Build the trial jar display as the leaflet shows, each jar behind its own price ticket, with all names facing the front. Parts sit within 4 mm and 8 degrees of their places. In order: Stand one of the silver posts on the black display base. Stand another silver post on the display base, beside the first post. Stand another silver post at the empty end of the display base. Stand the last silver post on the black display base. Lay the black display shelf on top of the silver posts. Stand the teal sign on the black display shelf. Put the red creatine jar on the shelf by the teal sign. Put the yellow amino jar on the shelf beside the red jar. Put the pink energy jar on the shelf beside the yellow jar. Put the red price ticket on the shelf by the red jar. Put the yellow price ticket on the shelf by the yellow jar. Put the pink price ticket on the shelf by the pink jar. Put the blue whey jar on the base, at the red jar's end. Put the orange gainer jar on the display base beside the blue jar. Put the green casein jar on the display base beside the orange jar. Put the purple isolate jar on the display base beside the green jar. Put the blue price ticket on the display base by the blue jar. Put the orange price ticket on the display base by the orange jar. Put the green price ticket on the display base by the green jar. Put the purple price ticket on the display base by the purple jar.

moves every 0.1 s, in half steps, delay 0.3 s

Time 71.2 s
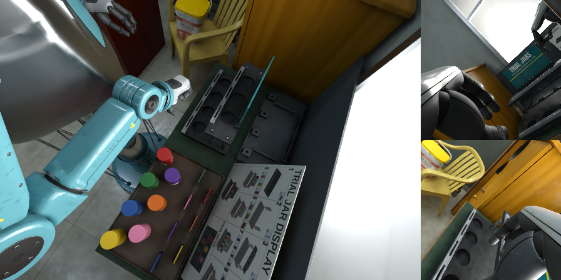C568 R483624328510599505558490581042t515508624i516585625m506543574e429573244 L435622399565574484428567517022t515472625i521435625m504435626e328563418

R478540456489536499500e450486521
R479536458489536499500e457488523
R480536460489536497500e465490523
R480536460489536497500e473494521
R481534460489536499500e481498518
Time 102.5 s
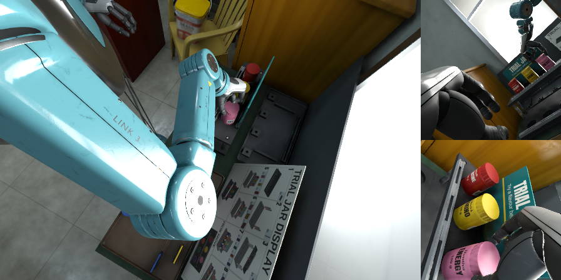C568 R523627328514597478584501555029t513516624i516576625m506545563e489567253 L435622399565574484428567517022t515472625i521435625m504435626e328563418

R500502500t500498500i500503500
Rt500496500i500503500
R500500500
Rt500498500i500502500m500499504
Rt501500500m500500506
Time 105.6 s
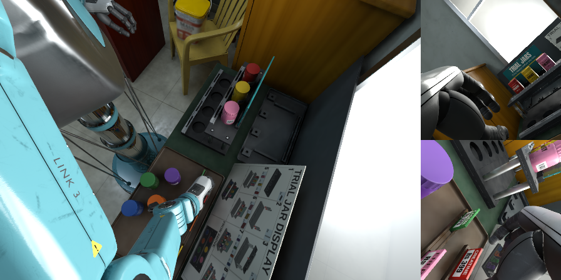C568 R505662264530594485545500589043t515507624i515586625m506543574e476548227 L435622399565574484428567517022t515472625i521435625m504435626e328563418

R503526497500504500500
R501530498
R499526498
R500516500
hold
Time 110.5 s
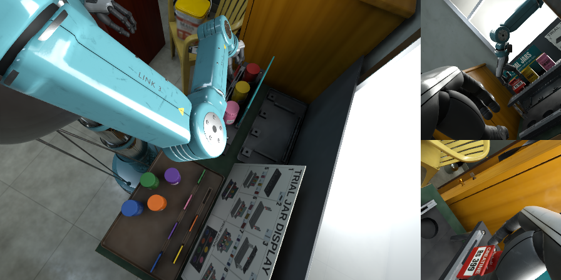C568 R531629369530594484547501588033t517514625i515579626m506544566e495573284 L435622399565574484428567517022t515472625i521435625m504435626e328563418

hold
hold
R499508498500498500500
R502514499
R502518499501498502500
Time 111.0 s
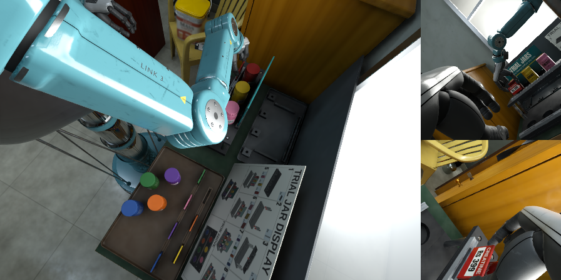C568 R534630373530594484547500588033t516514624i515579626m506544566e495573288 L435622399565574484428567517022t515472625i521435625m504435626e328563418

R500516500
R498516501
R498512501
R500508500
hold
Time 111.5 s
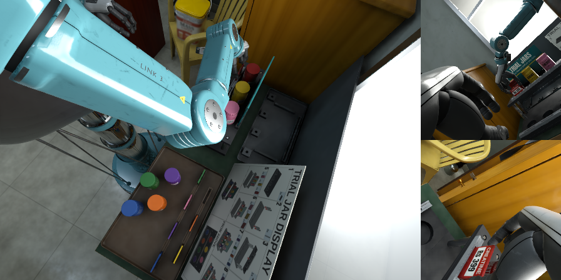C568 R534634373529594485546500589033t516514624i515579626m506544566e495574288 L435622399565574484428567517022t515472625i521435625m504435626e328563418

hold
Rt500504500i500496500
Rt500501500i500499500
Rt500499500i500501500
Rt500499500i500501500
Rt500498500i500502500
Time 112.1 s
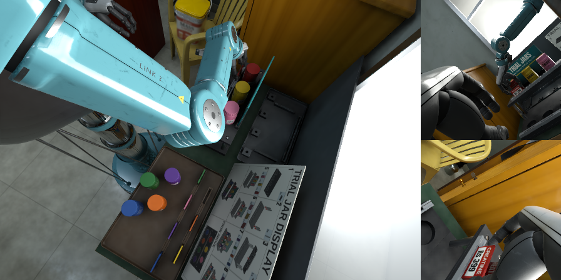C568 R534635373529594485546500589033t515514624i515579626m506544566e494574289 L435622399565574484428567517022t515472625i521435625m504435626e328563418

Rt500497500i500503500
Rt500495500i500505500m500500501
Rm500499504
Rm500500505
Rm500500506
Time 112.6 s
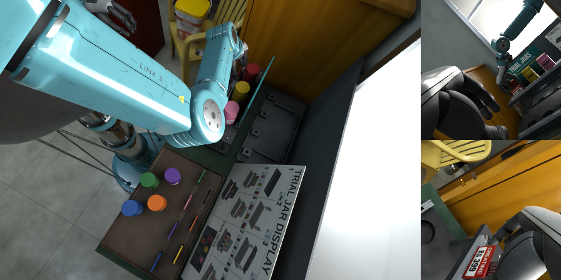C568 R534635373529594485546500589036t515512624i515581626m506544566e494574289 L435622399565574484428567517022t515472625i521435625m504435626e328563418

R500496500i500501500m500500504
R500484500
R499470498m500500502
R493468490m500500501
R482474476
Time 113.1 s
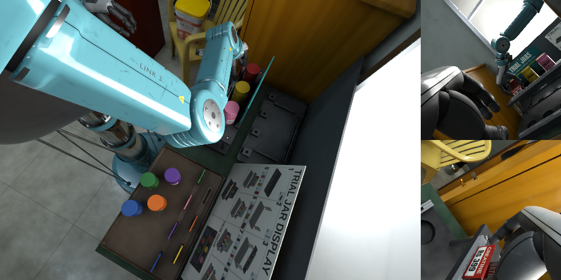C568 R534635373529594485546500589042t515507624i515586626m506544573e494574289 L435622399565574484428567517022t515472625i521435625m504435626e328563418

R467480454
R451484435
R440490420
R438494412e483486411
R441500409e483478409
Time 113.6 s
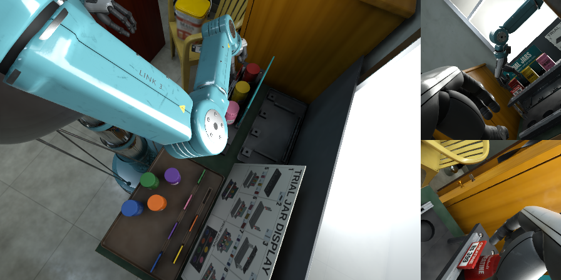C568 R530628368530594485546500589043t515507624i515586626m506544574e495573281 L435622399565574484428567517022t515472625i521435625m504435626e328563418

R446506406e481472410
R453512401e479464410
R457516400e478456415
R463520400e480448420
R467524399e482442428
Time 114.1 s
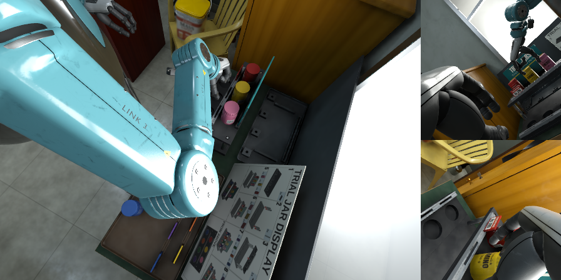C568 R515627344530594485546500589043t515507624i515586626m506544574e490569257 L435622399565574484428567517022t515472625i521435625m504435626e328563418

R471528398499500498500e487438435
R473530397
R475530397
R475530397
R477532396
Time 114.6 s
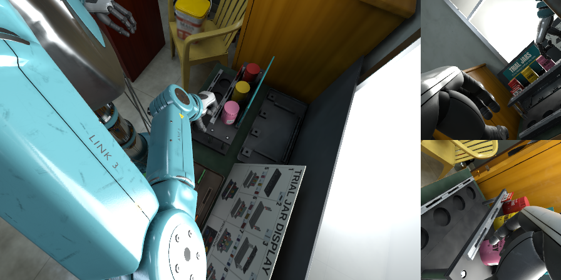C568 R505632317530594485546499589043t515507624i515586626m506544574e485554236 L435622399565574484428567517022t515472625i521435625m504435626e328563418

R477532396
R477530398
R476532399
R477532398
R477532398
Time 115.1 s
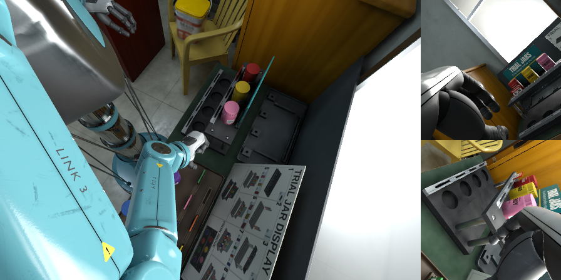C568 R498640289531594485545499589043t515507624i515586626m506544574e483540227 L435622399565574484428567517022t515472625i521435625m504435626e328563418

R477532398
R476532399
R477532398
R477532396
R477532398
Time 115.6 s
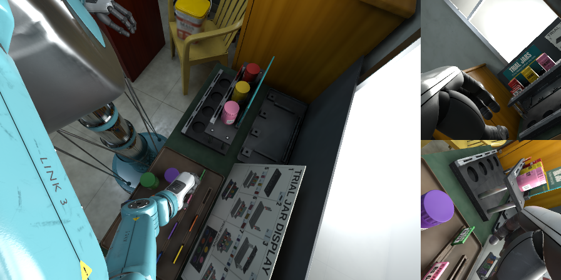C568 R492649261531594485545499589043t515507624i515586626m506544574e479536224 L435622399565574484428567517022t515472625i521435625m504435626e328563418

R476532401
R478530406
R481526418
R486520440
R492514461
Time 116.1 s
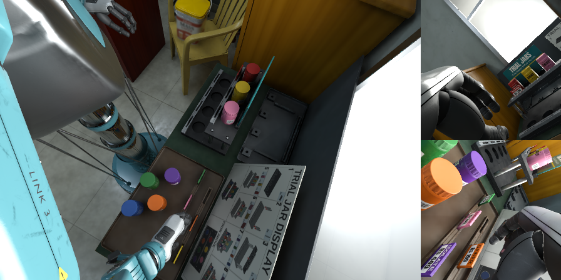C568 R486657234531594485545499589043t515507624i515586626m506544574e471541222 L435622399565574484428567517022t515472625i521435625m504435626e328563418

R496508480
hold
hold
hold
R501514498498502501500
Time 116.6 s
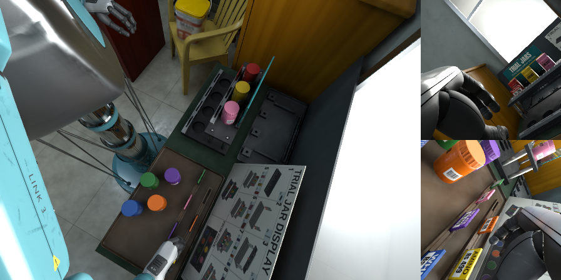C568 R483662220531594485545499589043t515507624i515586626m506544574e465549224 L435622399565574484428567517022t515472625i521435625m504435626e328563418

R503528497498504499500
R501530498
R499526498
R500516500
hold
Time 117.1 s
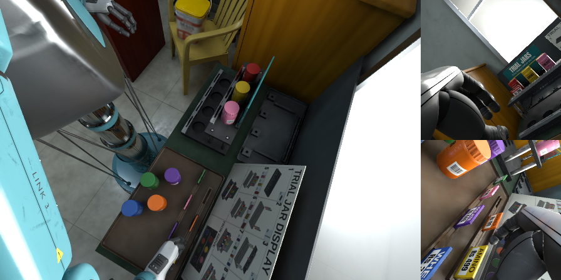C568 R483666219531594484547500588043t515507624i515586626m506544574e463552225 L435622399565574484428567517022t515472625i521435625m504435626e328563418

hold
Rt500503500i500498500
Rt500508500i500493500
Rt500512500i500489500
Rt500501500i500499500
Rt500504500i501496500m500500498
Rm500500497
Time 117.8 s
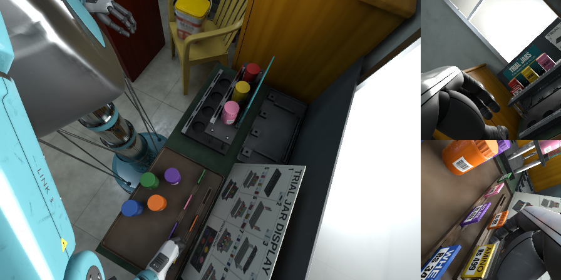C568 R483669219531594483547500588039t515510624i515584626m506544574e461556227 L435622399565574484428567517022t515472625i521435625m504435626e328563418

Rt501505500
Rt500506499i500495499m500500497
Rm500500497
Ri500494499m500500497
Rm500500497
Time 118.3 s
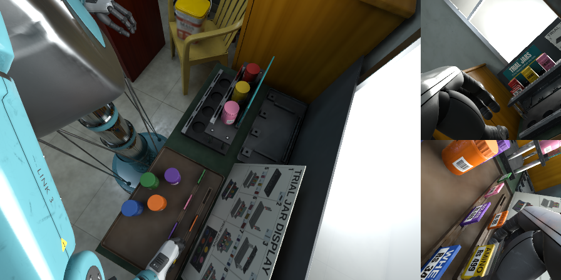C568 R483669219531594483547500588033t515514624i515580626m506544571e461556227 L435622399565574484428567517022t515472625i521435625m504435626e328563418

R500498500
R500484500
R501466504
R501458525
R499456551
R498460576
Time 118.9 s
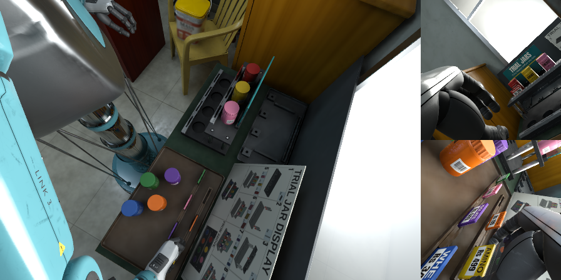C568 R483666219531594483547500588032t515514624i515579625m506544567e462554226 L435622399565574484428567517022t515472625i521435625m504435626e328563418

R497468595
R498472603
R498472605
R496472604
R498474603
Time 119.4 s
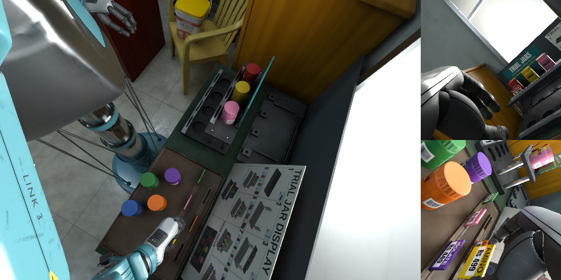C568 R483656237531594483547501588032t515514624i515579625m506544567e470541221 L435622399565574484428567517022t515472625i521435625m504435626e328563418

R500474604
R502472604
R504472603e507516508
R510472602
R516472602
